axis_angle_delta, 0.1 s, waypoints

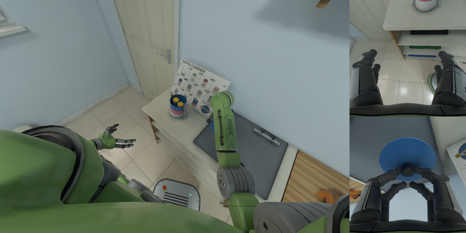R 515 -199 156, 16 -34 -93, 88 47 -2, 23, tips 18 -19 147, 18 20 146, -18 11 144, -18 -10 144. L 329 375 134, 69 -24 -68, -44 -89 -13, 126, tips 18 74 147, 18 -74 147, -18 -74 147, -18 74 147. Base. Camera 101 16 768, 55 12 -83, 21 -98 0

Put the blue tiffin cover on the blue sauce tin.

right position: 3.2 3.7 2.4; rotation: 0.12 0.04 0.99 4.0; gripper: 0.9; thumb: 0.0 0.3 -0.1; index: 0.0 -0.4 -0.1; middle: 0.0 0.5 0.2; ring: 0.0 -0.4 0.1
left position: 0.0 0.0 0.0; rotation: -0.32 -0.85 -0.42 0.1
base: 0.0 0.0 0.0
